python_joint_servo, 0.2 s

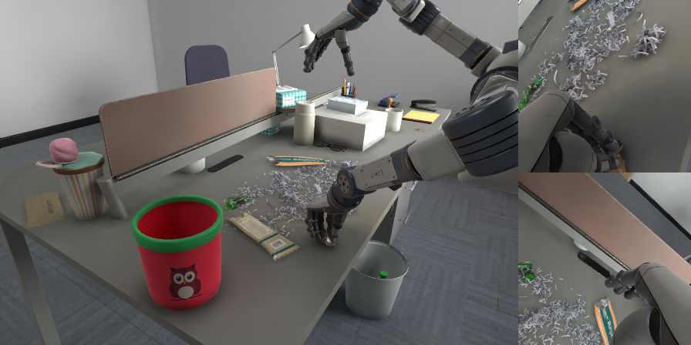R joints 120 2 -80 82 -98 98 -102, 436 86 374, 0 0 -100, 100 0 0, 96, tips 15 -12 123, 21 106 124, 4 106 125, -13 107 122, -28 104 102. L joints 17 95 -56 123 74 -19 -5, 321 271 20, 0 1 -100, -78 62 1, 0, tips 15 -37 126, 21 -50 126, 4 -51 126, -13 -47 122, -28 -49 109. Torso joints 509. Camera 79 929 496, 51 -75 -41, -83 -56 0
right.servo_j([2.094, 0.044, -1.400, 1.423, -1.717, 1.715, -1.782])
right.gripper.move(0.096)
right.move_thumb(0.015, -0.012, 0.123)
right.move_index(0.021, 0.106, 0.124)
right.move_middle(0.004, 0.106, 0.125)
right.move_ring(-0.013, 0.107, 0.122)
right.move_little(-0.028, 0.104, 0.102)
left.servo_j([0.290, 1.657, -0.971, 2.152, 1.287, -0.328, -0.086])
left.gripper.move(0.000)
left.move_thumb(0.015, -0.037, 0.126)
left.move_index(0.021, -0.050, 0.126)
left.move_middle(0.004, -0.051, 0.126)
left.move_ring(-0.013, -0.047, 0.122)
left.move_little(-0.028, -0.049, 0.109)
torso.move(0.509)

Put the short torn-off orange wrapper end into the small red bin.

left.servo_j([0.309, 1.723, -0.936, 2.187, 1.417, -0.346, -0.161])
left.move_thumb(0.018, -0.065, 0.114)
left.move_index(0.019, -0.035, 0.120)
left.move_middle(0.004, -0.042, 0.122)
